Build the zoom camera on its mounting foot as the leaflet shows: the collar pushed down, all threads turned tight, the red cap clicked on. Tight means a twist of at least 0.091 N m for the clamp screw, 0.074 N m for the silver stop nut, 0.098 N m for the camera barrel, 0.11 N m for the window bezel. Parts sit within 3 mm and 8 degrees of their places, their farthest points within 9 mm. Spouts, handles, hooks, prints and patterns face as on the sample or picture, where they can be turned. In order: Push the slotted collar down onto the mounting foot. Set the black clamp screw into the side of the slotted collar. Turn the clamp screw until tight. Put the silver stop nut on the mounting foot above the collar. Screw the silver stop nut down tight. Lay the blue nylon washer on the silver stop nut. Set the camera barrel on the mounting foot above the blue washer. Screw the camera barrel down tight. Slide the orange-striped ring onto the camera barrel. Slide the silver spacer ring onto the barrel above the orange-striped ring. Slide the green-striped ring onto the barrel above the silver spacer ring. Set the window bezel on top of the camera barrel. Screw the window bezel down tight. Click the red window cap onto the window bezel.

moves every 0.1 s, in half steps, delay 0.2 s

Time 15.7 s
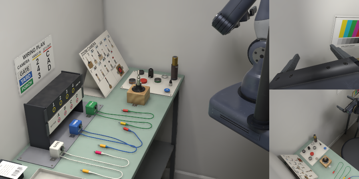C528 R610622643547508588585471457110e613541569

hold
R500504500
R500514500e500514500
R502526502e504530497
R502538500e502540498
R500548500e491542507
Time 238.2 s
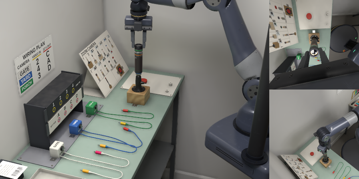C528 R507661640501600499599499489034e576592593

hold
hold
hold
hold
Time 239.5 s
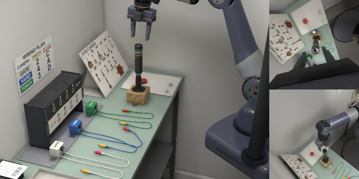C528 R509652644492600501579506440056e582588593

R517500528487596521500
R517500526483596520500
R517504526479594520500
R517508528477592521500
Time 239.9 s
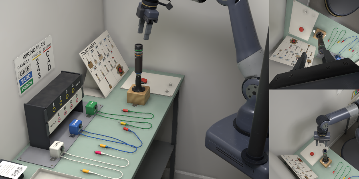C528 R512653650480598503518507402056e588586593

R517514528475592521500
R517518526473592521500
R517522526469590522500
R517526526467590524500
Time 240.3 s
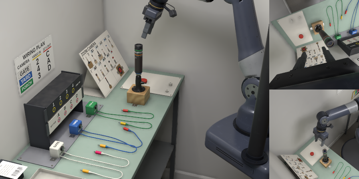C528 R516656657467594505443484419056e592585593

R517532526463588524500
R517536526461584523500
R517542526457584523500
R517546526457582525500
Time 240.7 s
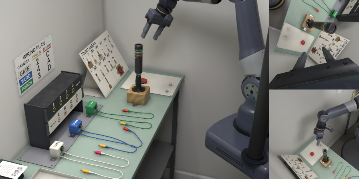C528 R518662662456590506413460470056e595585595

R517552526453582524500
R517556526451580524500
R517558526448580526500
R517558526446576525500
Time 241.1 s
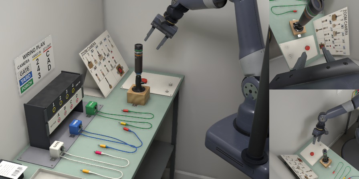C528 R521673668446584507425448541056e595587601

R517560526442574525500
R513562526442570525500
R503574527445564523500
R489586525451556522500
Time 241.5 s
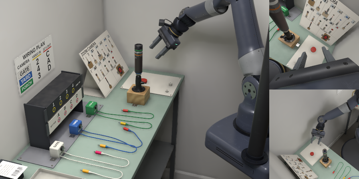C528 R525686674435576508474468591056e594592610

R475588519464540516500
R466582514479522509500
R469564508491510505500
R477542503
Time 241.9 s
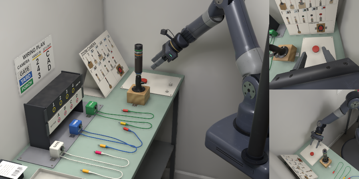C528 R521705679429570509512500599056e588603623

R488518500500500500500
hold
hold
hold
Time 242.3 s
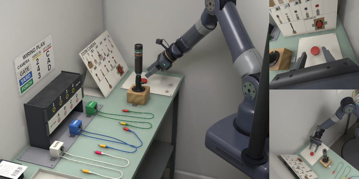C528 R516713680428569509515502599056e585608626

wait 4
R494510499
R486524500
R480534501
R477536503
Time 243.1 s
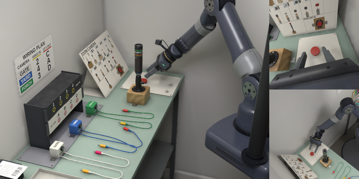C528 R514717680428569509515502599056e583610627

R482530502
R488520500
hold
hold
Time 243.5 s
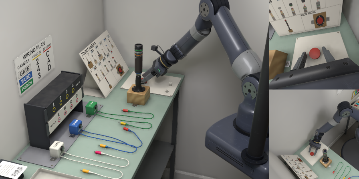C528 R511722680428569509515502599056e579615630

R502498500
hold
R500498498
hold
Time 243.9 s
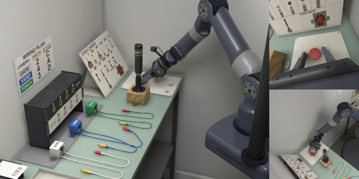C528 R510723680428569509515502599056e579616630

hold
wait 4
R502498498500500500480
hold
hold
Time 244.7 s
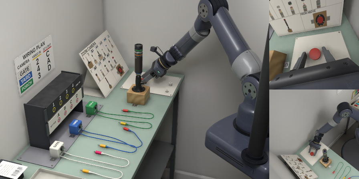C528 R510723680428569509515502599054e579615630

hold
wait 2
R500498500500500500495
hold
hold
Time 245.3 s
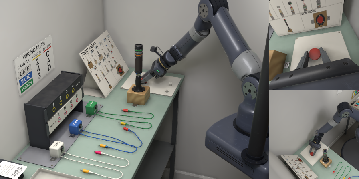C528 R510723680428569509515502599039e579615630

R502498498
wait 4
R500478498
R500456498
R503432494
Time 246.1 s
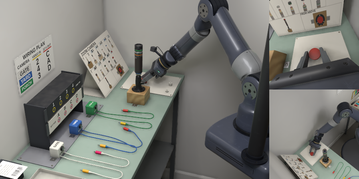C528 R510722680428569509515502599039e580614629

R501414492
R500402488
R498400484
R499398478
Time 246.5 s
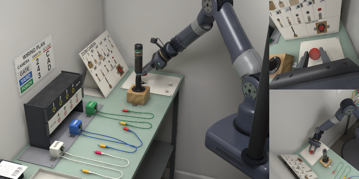C528 R510707679428569509515502599039e584604621

R497400473
R496400467
R496404465
R495404461
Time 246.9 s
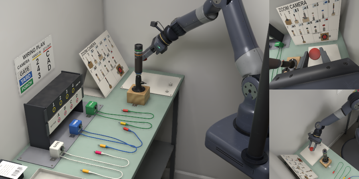C528 R510685674429570509515502599039e589593609

R495404459
R496408455
R492414449
R490432432
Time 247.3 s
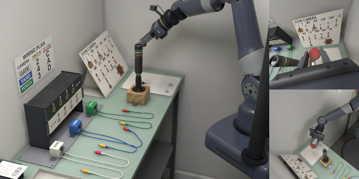C528 R508662664429570509515502599039e595585596

R488454416
R487478410
R488498418
R493516445
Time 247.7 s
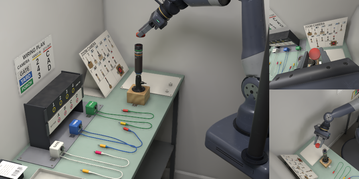C528 R506651647429570510515502599039e601580583

R497526473
R501520492500500500500
hold
hold
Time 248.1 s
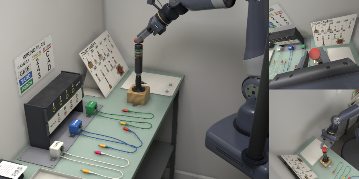C528 R505655640429570509515502599039e602579580

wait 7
R500500500
hold
hold
hold
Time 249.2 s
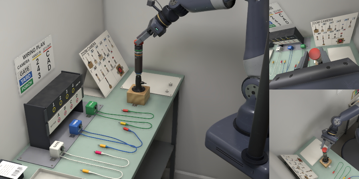C528 R505655640429570510515502599039e602579581

R502500500
hold
R502502500
R502504500
R502506500
R502508500
R502508500
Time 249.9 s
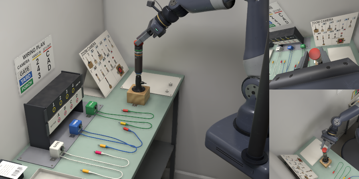C528 R505656640429570510515502599039e602580581

R502506500
R502508500
R502512500
hold
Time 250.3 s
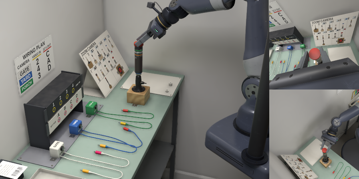C528 R505657640429569510515502599039e601580581

hold
hold
R500510500
R500508500
R500508498
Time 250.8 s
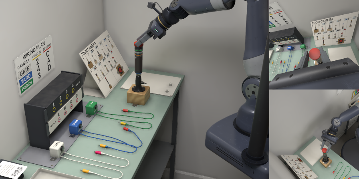C528 R505657640428569510515502599039e601580581

hold
R502508496
R504508499
hold
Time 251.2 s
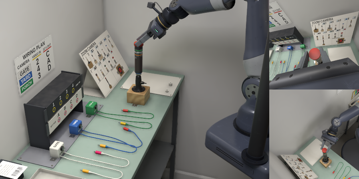C528 R505657640428569510515502599039e602580581

R504508501
R504508502
R502508502
hold
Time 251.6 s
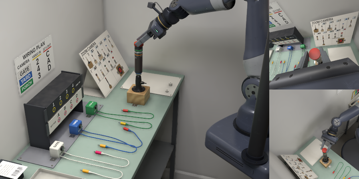C528 R505657640428569509515502599039e601580581

R500508502
R498508500
hold
R500508500
R502510500
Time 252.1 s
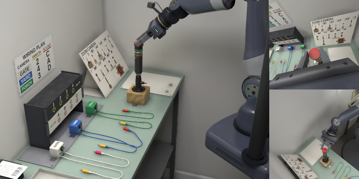C528 R505657640429569509515502599039e601580581

R502512500
R502516500
R502518500
R502518500
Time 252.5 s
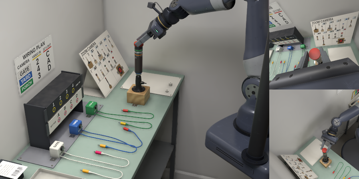C528 R505657640428569510515502599039e601580581

R500518500
hold
hold
hold
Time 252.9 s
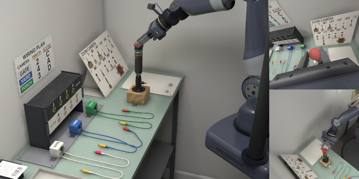C528 R505659640429569510515502599039e601580582

R502506500500500500492
R502508500
R502510500
R502514500
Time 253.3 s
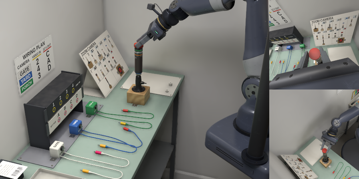C528 R505659640428569510515501599039e601580582

R502518500
R502522500
R502526500
R502528500
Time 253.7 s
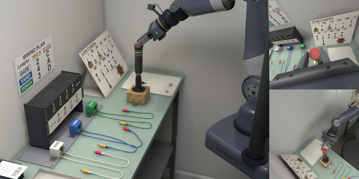C528 R505659640428568510515501599039e601580582

hold
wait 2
R502522500
R502516500
R502510500
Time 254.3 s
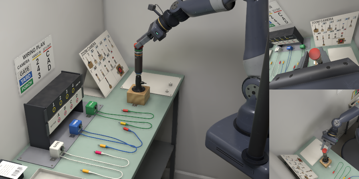C528 R505659640427568510515501599039e601580582

R504504501499500496515
hold
R504502501
hold
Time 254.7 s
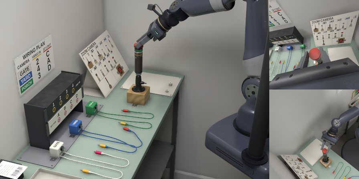C528 R505660640428569510515502599049e601580582

hold
hold
R517486496
R533470494
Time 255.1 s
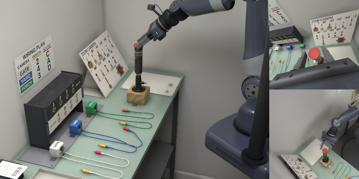C528 R505659640429570510515502599054e601580582

R556460491501500506500
R572460489502500512500
R580464488502500516500
R578474488502500518500
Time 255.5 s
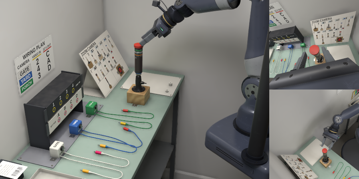C528 R514653638427567510515502599054e610578574

R562480490502500516500
R543486493503498510500
R523494497501498504500
hold
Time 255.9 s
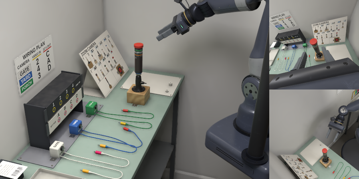C528 R528647636419557511515502599054e618577565

hold
R500500500
hold
hold
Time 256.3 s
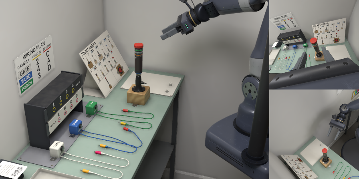C528 R530647636418556511514502599054e618577564

hold
hold
hold
hold
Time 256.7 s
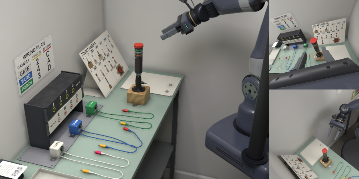C528 R530647636418556511514502599054e618577564

hold
hold
hold
hold
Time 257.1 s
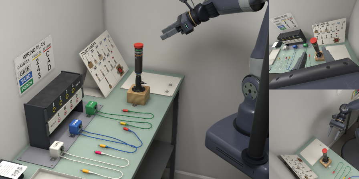C528 R530647636418556511514502599054e618577564

done
